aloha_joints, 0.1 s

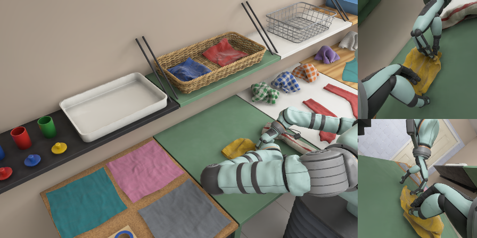R joints 30 23 -32 87 102 -66 -48, 440 -7 27, 4 42 -90, 7 90 43, 0, tips 13 30 105, 17 42 105, 3 39 106. L joints 59 43 -87 118 38 -90 121, 408 79 18, 3 -1 -100, -99 15 -3, 40, tips 12 -13 105, 18 -65 106, 3 -66 105. Torso joints 237. Base. Camera -146 796 1028, 64 -42 -65, -58 -81 -4
[1.023, 0.751, -1.519, 2.056, 0.668, -1.564, 2.105, 0.50, 0.012, -0.013, 0.105, 0.018, -0.065, 0.106, 0.003, -0.066, 0.105, 0.518, 0.403, -0.561, 1.515, 1.784, -1.146, -0.834, 0.00, 0.013, 0.030, 0.105, 0.017, 0.042, 0.105, 0.003, 0.039, 0.106, 0.237, 0.000, 0.000, 0.000]

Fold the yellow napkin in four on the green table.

[1.022, 0.749, -1.520, 2.050, 0.663, -1.558, 2.102, 0.50, 0.012, -0.012, 0.104, 0.018, -0.065, 0.106, 0.003, -0.066, 0.106, 0.518, 0.403, -0.561, 1.515, 1.784, -1.146, -0.834, 0.00, 0.014, 0.047, 0.099, 0.016, 0.032, 0.101, 0.004, 0.033, 0.103, 0.237, 0.000, 0.000, 0.000]
